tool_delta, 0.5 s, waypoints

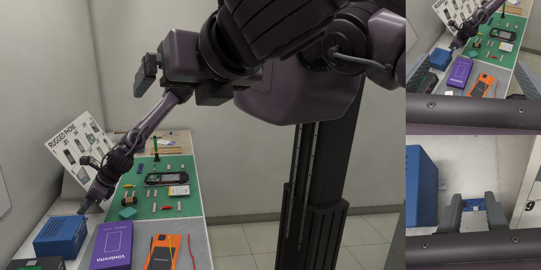R -391 510 721, -64 76 -8, -13 0 99, 28. L -33 68 384, -44 45 77, 89 13 44, 110. Base. Camera 562, 0 34 94, 100 0 0

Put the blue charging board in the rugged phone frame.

R494501509500500500500 L500500500 B500500500
